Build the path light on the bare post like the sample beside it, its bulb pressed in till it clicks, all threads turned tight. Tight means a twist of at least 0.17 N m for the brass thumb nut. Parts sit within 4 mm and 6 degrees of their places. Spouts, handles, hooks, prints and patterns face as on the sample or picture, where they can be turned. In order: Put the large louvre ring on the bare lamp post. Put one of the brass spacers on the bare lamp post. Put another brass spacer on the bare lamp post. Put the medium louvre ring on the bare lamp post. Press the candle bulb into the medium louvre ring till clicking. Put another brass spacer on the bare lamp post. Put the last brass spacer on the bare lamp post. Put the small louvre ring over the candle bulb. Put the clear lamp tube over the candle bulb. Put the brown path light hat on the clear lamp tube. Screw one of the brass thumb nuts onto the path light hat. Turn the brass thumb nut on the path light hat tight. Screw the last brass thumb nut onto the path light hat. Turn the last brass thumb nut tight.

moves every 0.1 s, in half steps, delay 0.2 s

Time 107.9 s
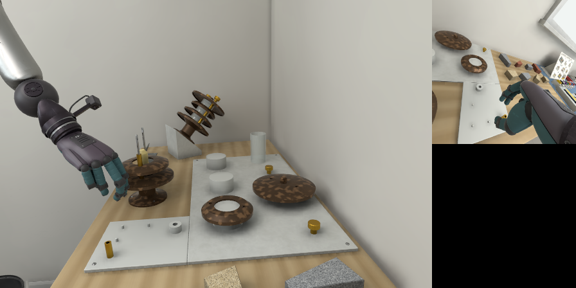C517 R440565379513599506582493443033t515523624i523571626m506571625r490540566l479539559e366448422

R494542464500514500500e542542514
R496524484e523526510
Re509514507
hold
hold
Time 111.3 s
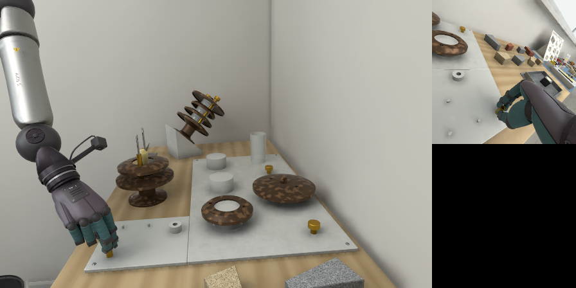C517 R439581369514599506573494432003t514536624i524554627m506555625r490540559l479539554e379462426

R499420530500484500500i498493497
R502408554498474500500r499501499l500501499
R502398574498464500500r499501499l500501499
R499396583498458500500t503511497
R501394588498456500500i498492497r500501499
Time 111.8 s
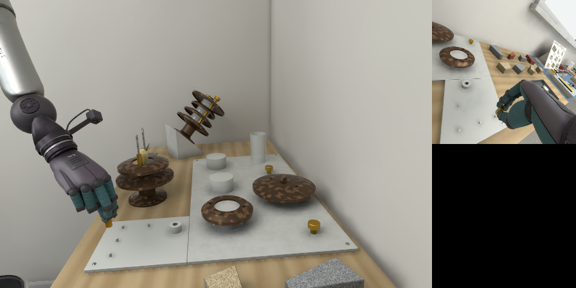C517 R440564377513599507581493442003t514536624i524554626m506555625r490541557l478541552e365446420

R502396590498456500500m500496498
R502400594498456500500r500501499
R503406598500454502500t503511496
R503414604500452500500
R504422610500452500500
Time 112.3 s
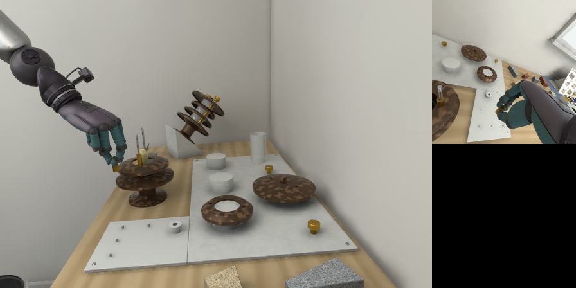C517 R440543397510599509596493471003t514536624i524554626m506555625r490542556l478541551e346430401

R503436620498452498500
R504450626498452500500
R502470633498454500500
R502486631500456500500
R501498625500458500500
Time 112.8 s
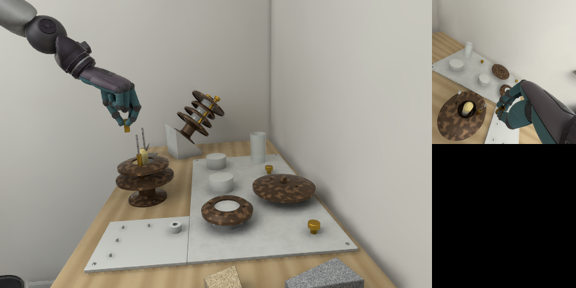C517 R441530423506599510600493507002t515536624i524554626m506555624r490543556l478541551e344427389

R502504608502464500500
R500514576502474500500
R499522546502486498500
R498518518500494498500
hold
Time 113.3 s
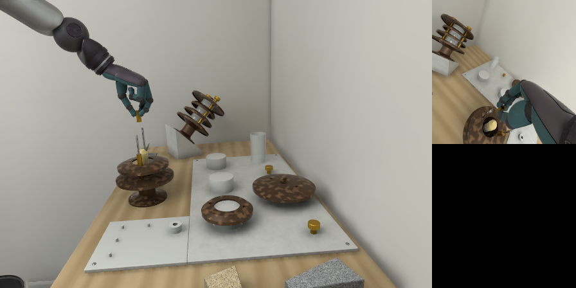C517 R442531445503599511595493530002t515536624i524554626m506555624r490543556l478541551e353429392

hold
R498498498502500500500
hold
hold
hold
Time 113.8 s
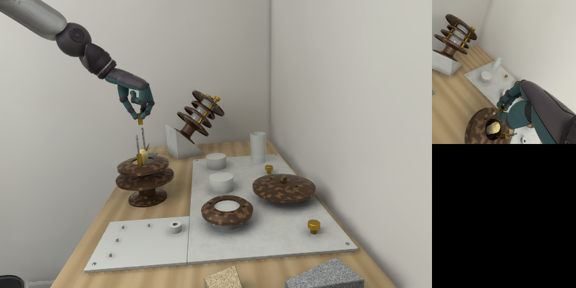C517 R442533446504599512595493531002t515536624i524554626m506555624r490543556l478541551e354430393

Rt504511497i498491497r500501500
hold
hold
R500502498502500500500
R500504496506500499500
R500506496508498499500
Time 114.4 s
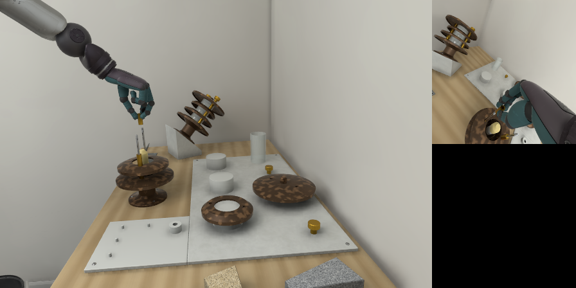C517 R442533446504599512595493531002t515536624i525553626m506554624r490543556l478541551e354430393

R500506496508498499500
R500508498
R498512498
R498514500
R498514498i497490496m500497499
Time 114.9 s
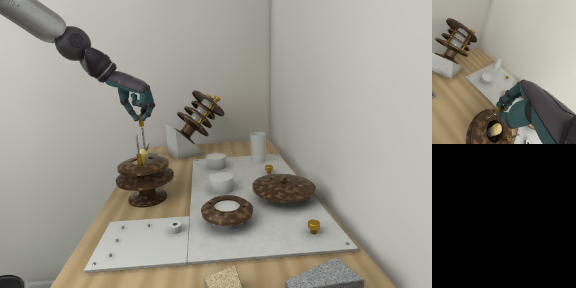C517 R442534445504599516594491532002t515536624i525553626m506554624r490543556l478541551e356430391

R498510498
hold
hold
hold
R498512498
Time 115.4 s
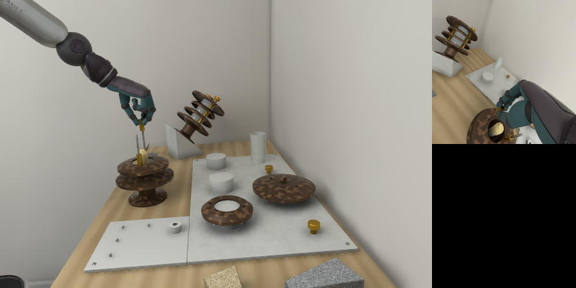C517 R442537446504599516594491532002t515536624i525553626m506554625r490543556l478541551e357431392

R498528498
R498552498
R498568498
R498574498
R496572498
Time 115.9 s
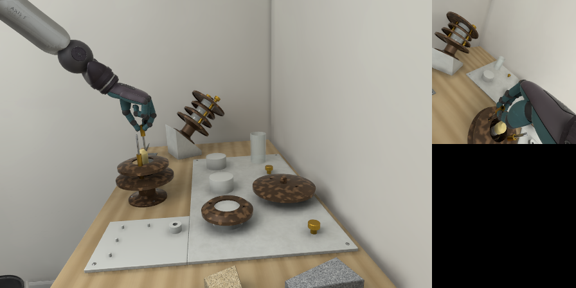C517 R442544446504599516594491532002t515536624i525553626m506554625r490543556l478541551e361433395

R498558498
R498540498
R498522498
Rt505512496
hold
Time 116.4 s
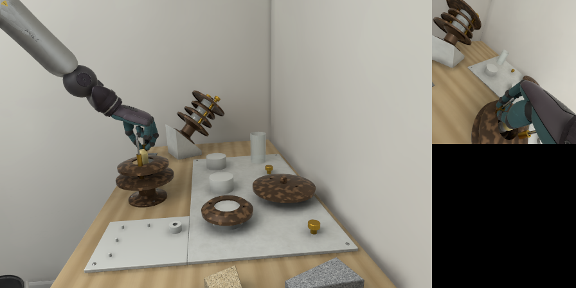C517 R442556446504599516594491532002t515536624i525553626m506555625r490543556l478541551e367438401

hold
R498498498t502506498i498495498m500498499
R498496498t499500500i500499500m500499500
Rt500498500i500502500m500502500
R498496498t500496500i500504500m500505500
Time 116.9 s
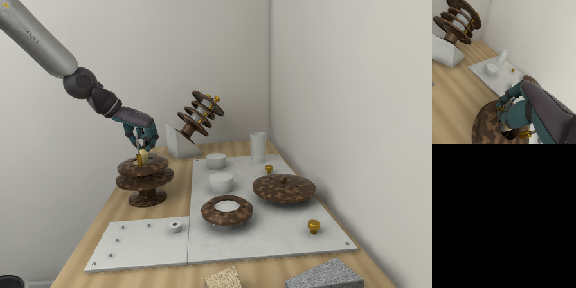C517 R442556446504599516594491532003t515535624i525554626m506555625r490543556l478541551e367438401

Rt500496500
Rt500497500i500503500
Rt501500500i500505499m500502500r500499502l500499502
R498496498t500497500i499508499m500505500r500498506l501498505
R498482498t500486500i499518499m500517500r500499504l500499504
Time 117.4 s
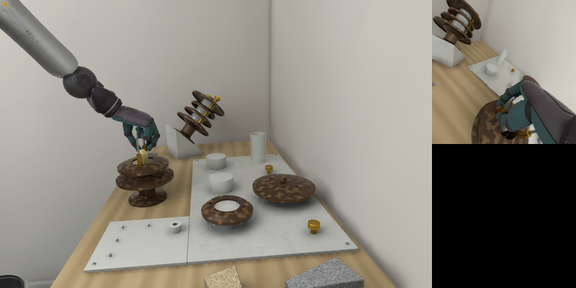C517 R442556445504599516594491532013t515531624i525559626m506560625r490543556l478541551e367438401

R498464498i499516500r500497504
R496434498t500489500r500498504l500500502
R498410498
R501388494500498496500
R510382485497496492500r500500502l500500502
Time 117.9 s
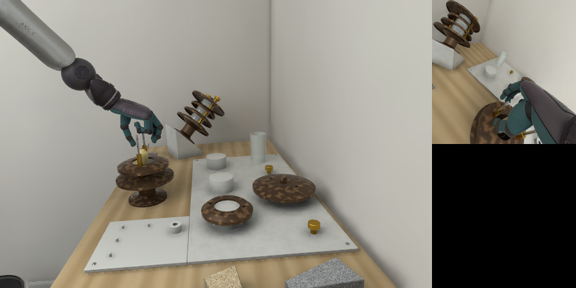C517 R442547445504599516594491532044t515517624i524577625m506576625r490539564l478540557e362434397

R527410467494488483500r500501501
R543448449489480475500r500501501
R557488435489474469500l501500501
R565508429490472467500
R563522429497470472500e574526404
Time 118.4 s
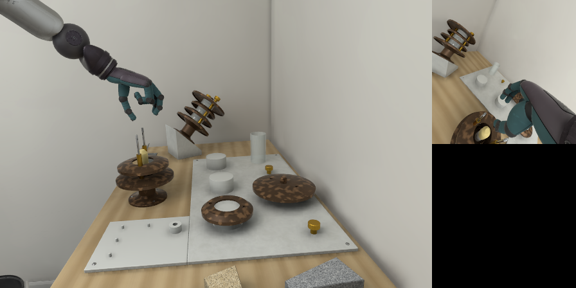C517 R449531438515598512589481542045t515516624i524577625m506577625r490540566l478540559e358430384

R559530431500470478500l500499501e584540382
R553534436502470484500
R552536440505472487500
R550536442505474491500
R548538445505474493500
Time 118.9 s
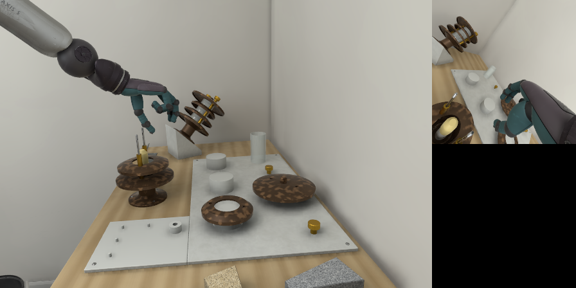C517 R463537425528595516573468560045t515516624i524577625m506577625r490540566l479539560e375439360

R547536447506476495500
R545534449506476495500e546712308
R545530449506478497500e532722346
R545534449506476497500e520714389
R552546442508472499500e517710430
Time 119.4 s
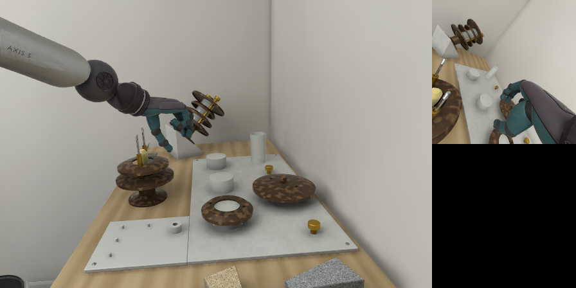C517 R473545414527593524560464571045t515516624i524577625m506577625r490540566l479539560e388475321

R563560433508464499500e521708468
R572570426508460501500
R574574422508456501500
R569572428508460501500
R559568435508464501500
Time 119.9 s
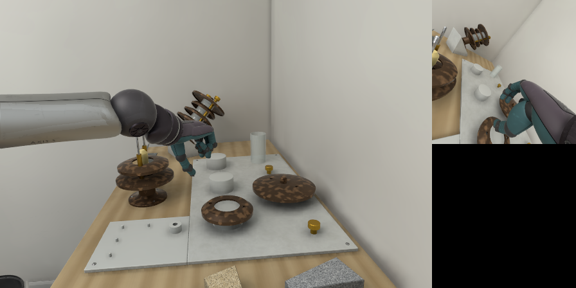C517 R487557400520592535541460582045t515516624i524577625m506577625r490540566l479539560e392517314

R541556455504474500500
R523544471502484500500
R509526487
hold
hold
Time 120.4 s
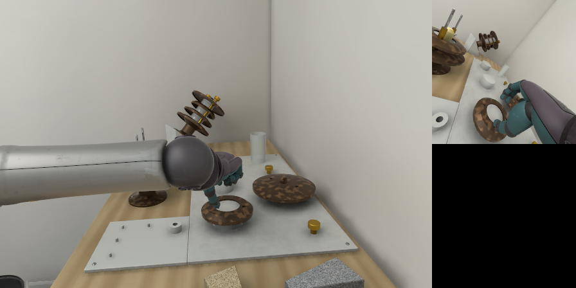C517 R496569391512590542526457586045t515516624i524577625m506577625r490540566l479539560e400528325

hold
Rt499494500i497495500m498495500
Rt498487501i499496501m497496502
Rt498491501i500496501m498496501
Rt498492501i501496501m499496501
Rt499492500m500495500
